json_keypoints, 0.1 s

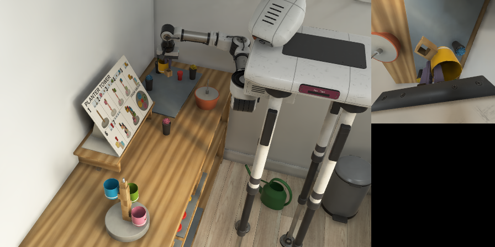R 695 -335 1000, 4 -18 -98, 98 20 0, 6. Base. Camera 129 1384 2164, 19 -73 -66, -96 -29 4
{"arm": {"points": [690.2, -313.7, 1117.5, 682.0, -337.6, 999.5, 707.3, -332.4, 999.5]}, "base": [0.0, 0.0, 0.000]}

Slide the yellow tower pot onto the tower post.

{"arm": {"points": [674.3, -261.9, 1138.7, 672.5, -284.9, 1020.6, 691.1, -277.6, 1020.5]}}
